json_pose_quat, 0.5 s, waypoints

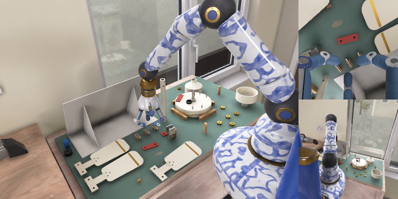R 486 208 137, 4 6 -100, 85 52 6, 36, tips 0 -26 132, 23 13 133, -23 13 133. Base. Camera -172 625 733, 72 -47 -52, -58 -81 -8
{"arm": {"position": [0.486, 0.208, 0.137], "rotation": [0.001, 0.488, 0.872, 0.034], "gripper": 0.036, "thumb": [0.000, -0.026, 0.132], "index": [0.023, 0.013, 0.133], "middle": [-0.023, 0.013, 0.133]}, "base": [0.000, 0.000, 0.000]}

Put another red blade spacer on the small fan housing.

{"arm": {"position": [0.473, 0.245, 0.061], "rotation": [-0.018, 0.601, 0.798, 0.040]}}
